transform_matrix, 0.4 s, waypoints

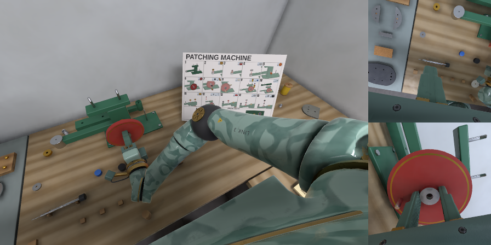R 510 19 94, 100 1 0, 0 1 100, 32. L 428 338 321, 20 -1 -98, 0 -100 1, 0. Base. Head -26 52. Camera 122 -32 603, 55 -27 -79, -44 -90 0
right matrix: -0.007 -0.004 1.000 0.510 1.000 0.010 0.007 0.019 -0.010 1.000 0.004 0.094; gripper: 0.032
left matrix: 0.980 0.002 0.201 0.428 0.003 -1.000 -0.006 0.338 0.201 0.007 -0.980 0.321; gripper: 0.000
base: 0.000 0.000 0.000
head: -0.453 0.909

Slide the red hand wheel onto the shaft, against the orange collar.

right matrix: -0.006 0.002 1.000 0.520 1.000 0.000 0.006 0.018 0.000 1.000 -0.002 0.096; gripper: 0.000
left matrix: 0.979 0.002 0.202 0.427 0.003 -1.000 -0.006 0.338 0.202 0.006 -0.979 0.321
head: -0.442 0.908
